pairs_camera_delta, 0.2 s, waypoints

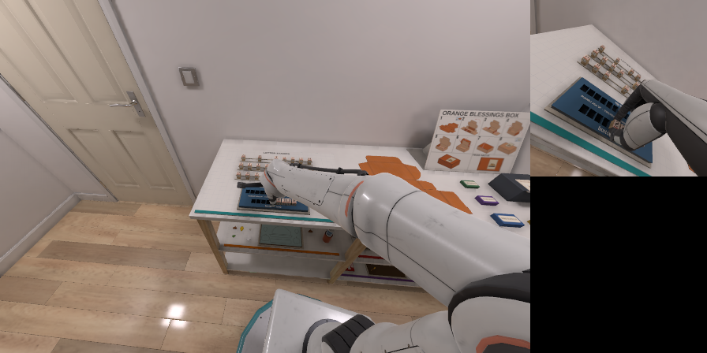R 36 94 741, 2 72 70, 10 -70 71, 7, tips 21 45 176, 23 83 178, 9 64 90, -14 60 79, -31 60 72. Base. Camera 633, 0 -71 -70

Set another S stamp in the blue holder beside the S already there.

position x=+0 y=-1 z=+0 rotation rx=-0.1 ry=+0.0 rz=+0.0 grip=-7 thumb thumb_x=+1 thumb_y=+6 thumb_z=-1 index index_x=+1 index_y=-6 index_z=-1 middle middle_x=+0 middle_y=-1 middle_z=+0 ring ring_x=+0 ring_y=+0 ring_z=+0 little little_x=+1 little_y=+0 little_z=+0 | base forward=+0 left=+0 turn_left=+0.0
